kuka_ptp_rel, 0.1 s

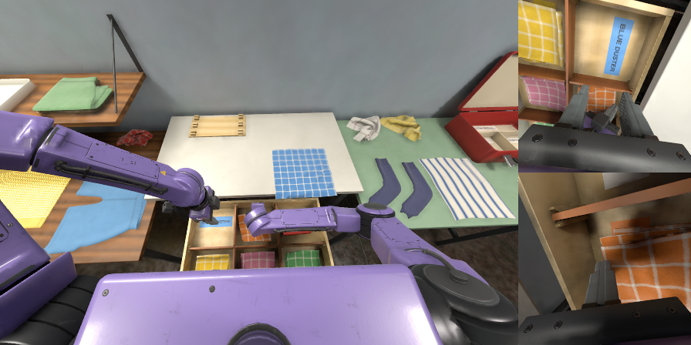R joints 41 24 87 110 -135 -104 34, 370 -4 23, 47 0 -88, -88 -1 -47, 0. L joints 137 32 26 141 -75 -38 4, 314 146 170, 0 -13 -99, 100 1 0, 46. Torso joints 791. Base. Camera 119 -2 750, 53 -2 -85, -3 -100 0

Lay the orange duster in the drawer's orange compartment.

R: PTP_REL {A1 0.16, A2 0.56, A3 -0.26, A4 0.25, A5 -0.21, A6 0.49, A7 -0.08}
